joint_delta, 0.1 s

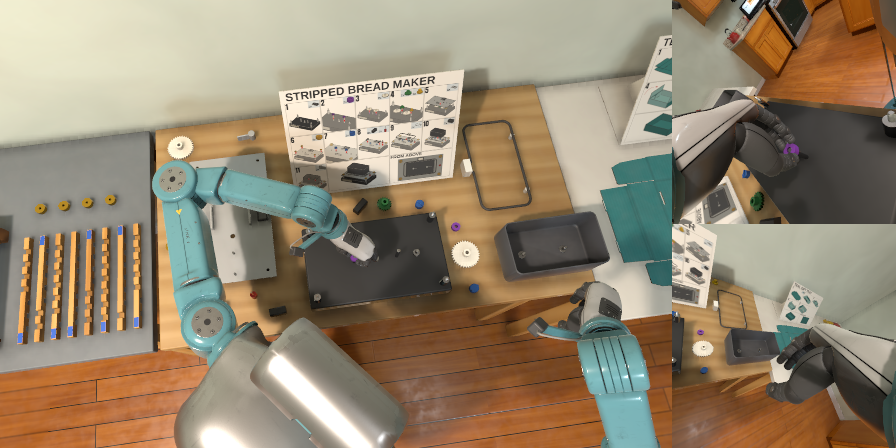R joints 118 44 -51 102 79 -115 51, 500 -240 371, 0 0 -100, 100 0 0, 34, tips 15 22 124, 21 71 126, 4 71 125. L joints 93 61 -75 131 92 -61 -5, 413 141 106, 3 2 -100, -28 96 1, 13, tips 15 -31 124, 24 -59 125, 6 -60 125. Torso joints 209. Base. Camera 163 -5 1195, 25 20 -95, 62 -78 0

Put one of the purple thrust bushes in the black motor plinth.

R500500500500500500500501t500499500i500500500m500499500 L493501496501492505499487t501489497i499504499m500507497 B500500500
